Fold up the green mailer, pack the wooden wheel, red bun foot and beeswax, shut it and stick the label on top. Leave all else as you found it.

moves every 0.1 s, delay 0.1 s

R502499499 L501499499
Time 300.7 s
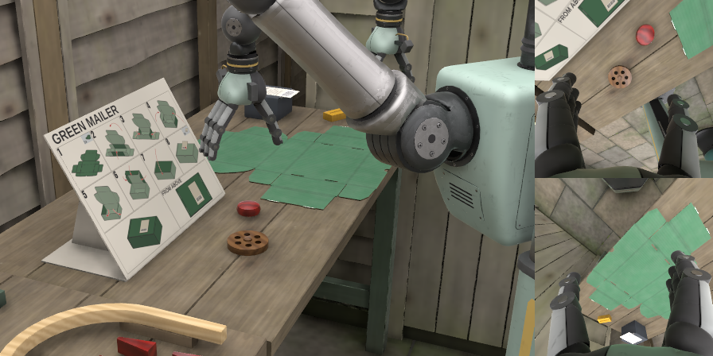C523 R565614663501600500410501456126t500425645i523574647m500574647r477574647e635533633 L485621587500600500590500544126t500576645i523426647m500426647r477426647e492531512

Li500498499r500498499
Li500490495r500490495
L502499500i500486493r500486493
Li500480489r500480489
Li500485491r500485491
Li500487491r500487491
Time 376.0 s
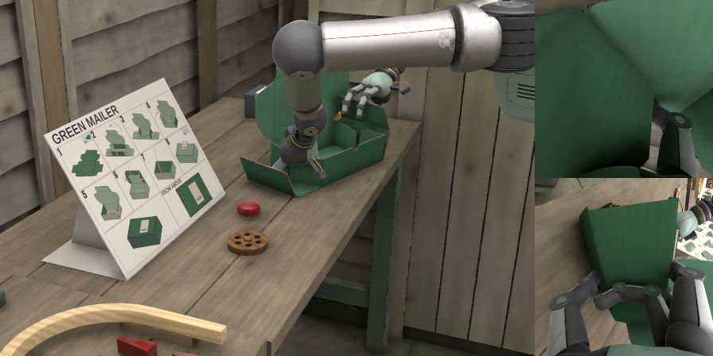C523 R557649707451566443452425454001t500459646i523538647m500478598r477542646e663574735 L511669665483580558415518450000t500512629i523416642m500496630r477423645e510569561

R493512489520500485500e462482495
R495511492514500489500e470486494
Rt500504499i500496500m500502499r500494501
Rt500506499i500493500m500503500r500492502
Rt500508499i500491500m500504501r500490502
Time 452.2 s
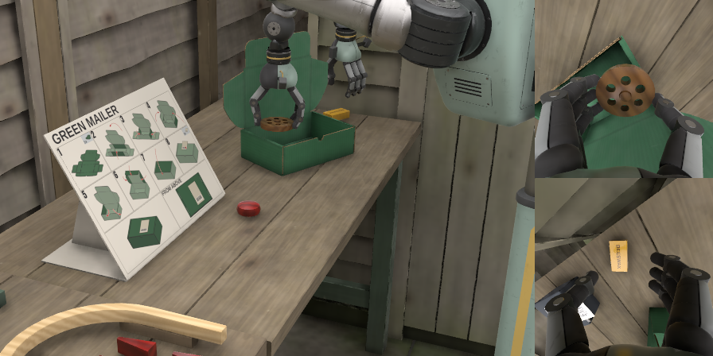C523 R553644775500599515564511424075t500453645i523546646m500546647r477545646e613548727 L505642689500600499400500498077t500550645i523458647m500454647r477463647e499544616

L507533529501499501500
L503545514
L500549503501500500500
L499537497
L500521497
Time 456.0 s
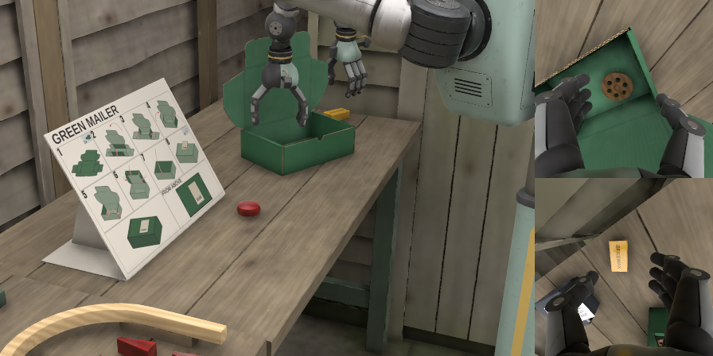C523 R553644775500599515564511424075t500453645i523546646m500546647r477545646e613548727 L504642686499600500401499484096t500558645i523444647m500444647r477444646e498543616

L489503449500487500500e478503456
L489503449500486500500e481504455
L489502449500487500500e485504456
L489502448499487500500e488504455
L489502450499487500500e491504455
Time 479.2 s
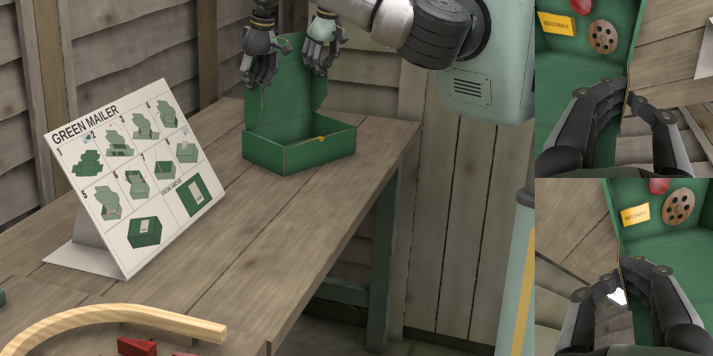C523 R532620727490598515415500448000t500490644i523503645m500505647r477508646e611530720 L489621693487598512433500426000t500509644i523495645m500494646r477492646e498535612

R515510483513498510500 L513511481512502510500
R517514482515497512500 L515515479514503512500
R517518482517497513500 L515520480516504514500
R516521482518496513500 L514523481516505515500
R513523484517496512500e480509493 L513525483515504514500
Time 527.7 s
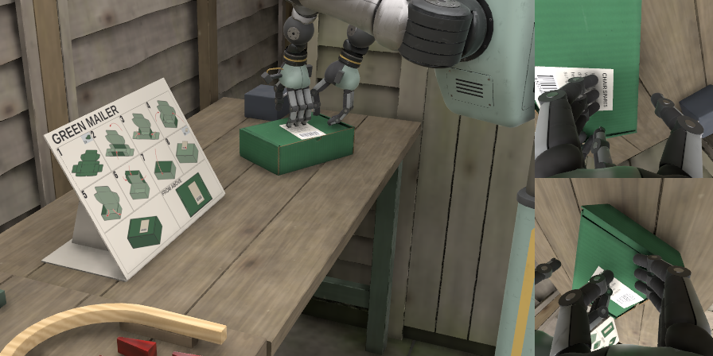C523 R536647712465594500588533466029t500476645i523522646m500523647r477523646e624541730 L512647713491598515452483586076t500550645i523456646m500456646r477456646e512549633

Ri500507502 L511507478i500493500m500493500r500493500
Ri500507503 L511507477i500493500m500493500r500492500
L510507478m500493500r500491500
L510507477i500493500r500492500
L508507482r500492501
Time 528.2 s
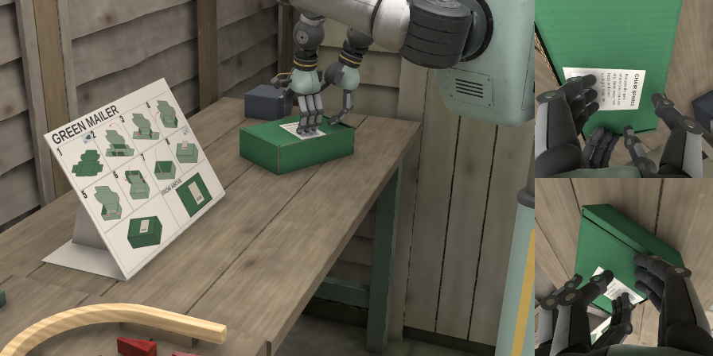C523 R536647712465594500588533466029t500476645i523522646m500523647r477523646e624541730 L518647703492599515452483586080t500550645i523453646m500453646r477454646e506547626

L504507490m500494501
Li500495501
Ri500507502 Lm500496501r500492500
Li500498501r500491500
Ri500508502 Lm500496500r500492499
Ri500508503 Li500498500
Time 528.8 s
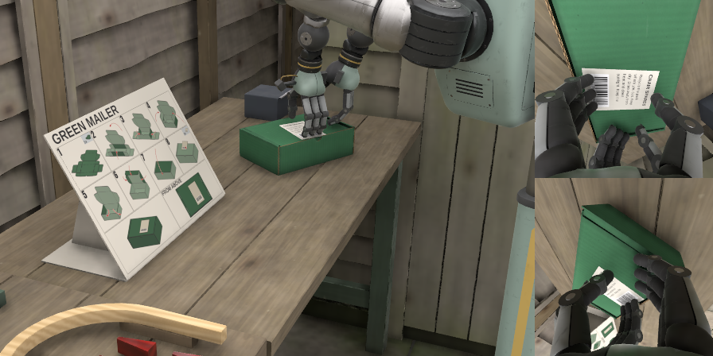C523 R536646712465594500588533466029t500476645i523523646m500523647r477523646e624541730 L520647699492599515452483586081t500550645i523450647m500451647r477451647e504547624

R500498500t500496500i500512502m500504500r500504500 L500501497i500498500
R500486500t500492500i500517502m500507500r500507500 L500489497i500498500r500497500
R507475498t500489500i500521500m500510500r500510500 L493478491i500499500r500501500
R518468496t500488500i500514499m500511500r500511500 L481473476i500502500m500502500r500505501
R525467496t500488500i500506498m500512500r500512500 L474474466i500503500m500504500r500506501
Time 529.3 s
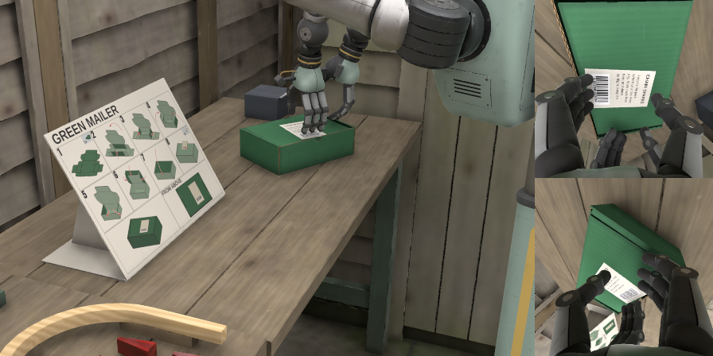C523 R537641712464593500588533466041t500470645i523537648m500529647r477529647e627538730 L518643698492599515451483586084t500550645i523449647m500448647r477446646e502544621

R526468497500501500500t500487500i500503499m500512500r500512500e528481501 L471475464r500505500
R526471499500502499500t500487500i500505499m500512500r500512500 L470476464
R528473502500503497500m500509500 L470476465e486485460
R530475505501504495500 L471476465500502500500e489486460
R532477507501506494500 L472476463500504500500e490488457
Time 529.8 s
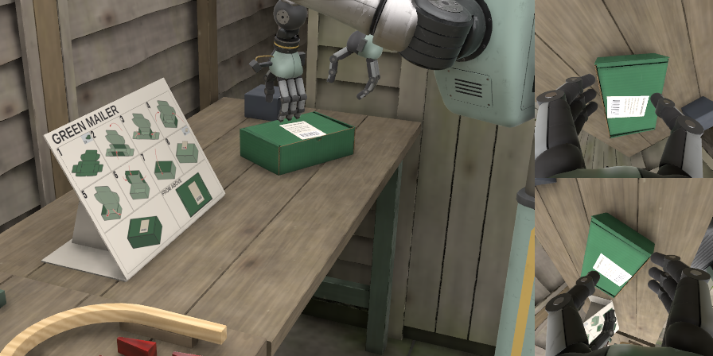C523 R551625712465594501587532464074t500453645i523547646m500546647r477546647e643528730 L503629679491598515452482586081t500550645i523451647m500451647r477452647e492535599

R533480508501508493500 L473477462499506500500
R533482511501509492500 L474477462499509500500
R533483513501510491500 L474477462500511500500
R534484513501510491500 L474477462500511500500
R526488509501507493500e508490494 L481483471500508500500
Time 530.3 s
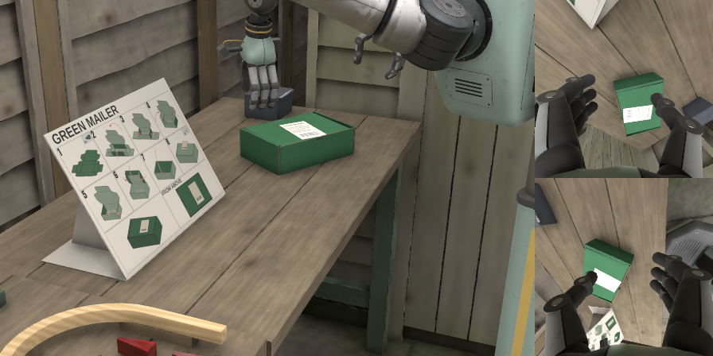C523 R569614718479597507584522451079t500451645i523548646m500548647r477547647e654521728 L487616658494598517464482592080t500550645i523452647m500451647r477452647e488530574

R513494504501504497500 L492492485499504500500
L499498497
hold
hold
hold
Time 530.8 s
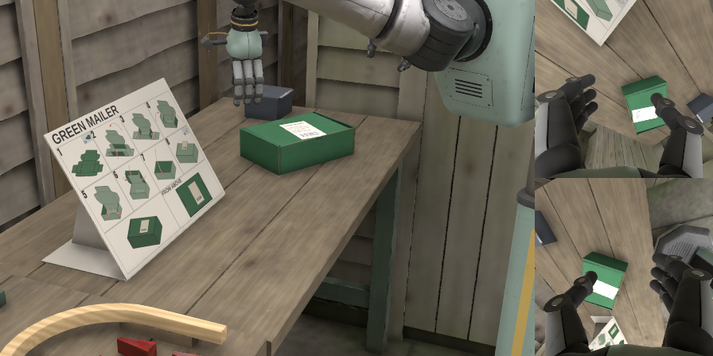C523 R576611720485598509582518445079t500451645i523548646m500548647r477547647e657519726 L482612651495598517472483594080t500550645i523452647m500451647r477452647e488530566

hold
R501498498 L501499500
L501499501
R501499499
hold
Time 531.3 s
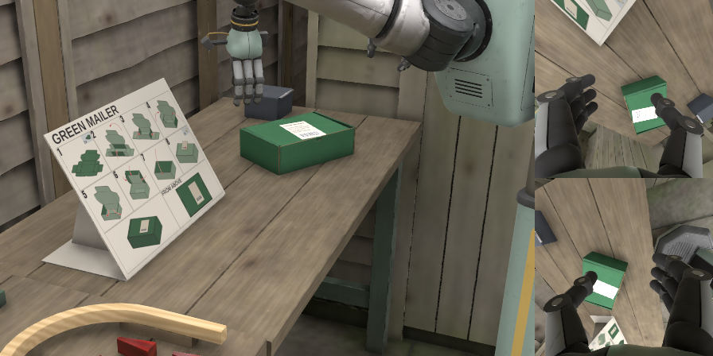C523 R576610720485598509582518446079t500451645i523548646m500548647r477547647e657519726 L482611651495598517471483594080t500550645i523452647m500451647r477452647e488530566

hold
hold
hold
hold
hold
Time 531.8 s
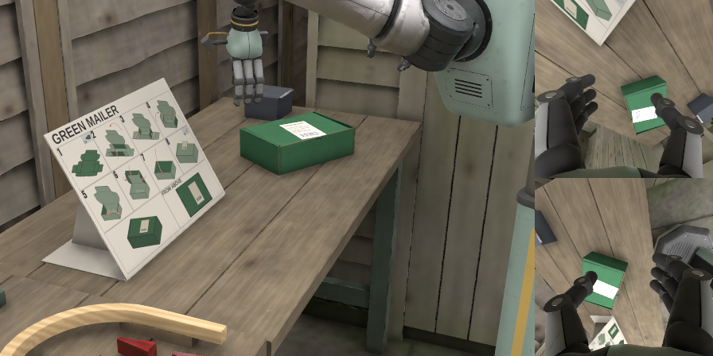C523 R576610720485598509582518446079t500451645i523548646m500548647r477547647e657519726 L482612651495598516471483594080t500550645i523452647m500451647r477452647e488530566

hold
hold
hold
hold
hold
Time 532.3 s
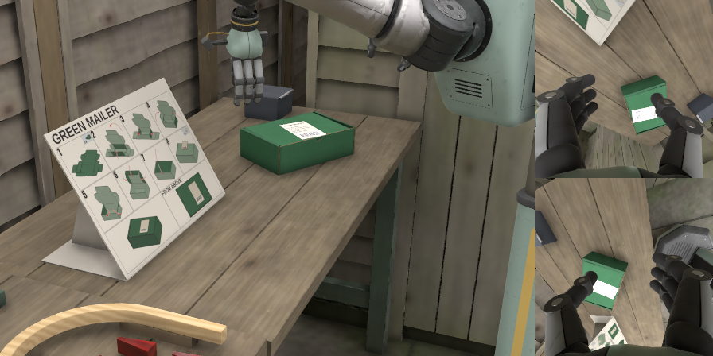C523 R576610720485598509582518446079t500451645i523548646m500548647r477547647e657519726 L482612651495598516471483594080t500550645i523452647m500451647r477452647e488530566

done
